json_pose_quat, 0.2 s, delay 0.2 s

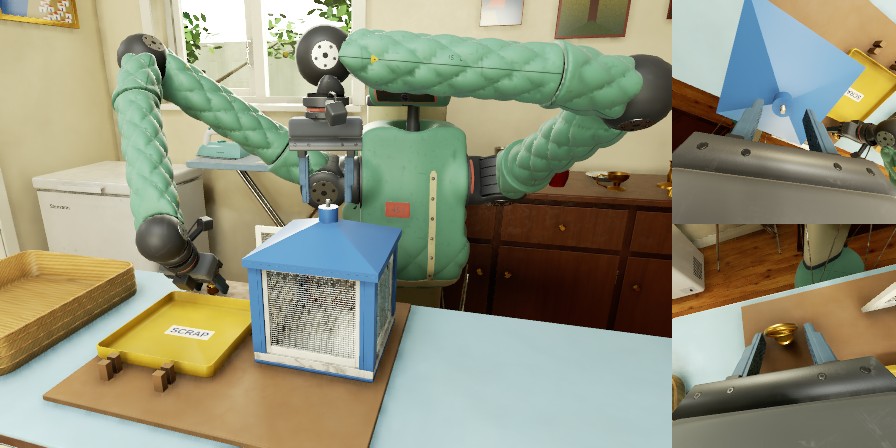R 444 -476 26, -64 16 -75, 24 97 0, 54. L 629 -206 279, 0 0 -100, 0 -100 0, 56. Camera 1340 -159 455, -95 -4 -30, -4 100 -1
{"right": {"position": [0.444, -0.476, 0.026], "rotation": [0.347, -0.114, -0.930, -0.045], "gripper": 0.054}, "left": {"position": [0.629, -0.206, 0.279], "rotation": [0.000, -1.000, 0.000, 0.000], "gripper": 0.056}}

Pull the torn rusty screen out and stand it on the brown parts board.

{"right": {"position": [0.450, -0.478, 0.056], "rotation": [0.347, -0.114, -0.930, -0.046]}, "left": {"position": [0.629, -0.204, 0.250], "rotation": [0.000, -1.000, -0.001, 0.001], "gripper": 0.016}}
